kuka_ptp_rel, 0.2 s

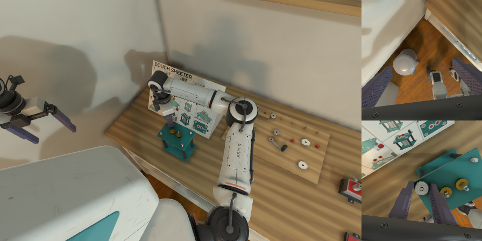R joints 98 36 -92 84 -84 94 136, 525 -201 175, 0 0 -100, -100 -4 0, 34. L joints 131 31 -114 73 123 -99 37, 509 222 348, 0 0 -100, 0 -100 0, 128. Torso joints 392. Base. Camera 44 -180 890, 54 -8 -84, -30 -95 -10

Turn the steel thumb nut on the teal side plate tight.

R: PTP_REL {A1 -0.65, A2 0.01, A3 0.96, A4 -0.23, A5 -0.50, A6 0.59, A7 -22.38}
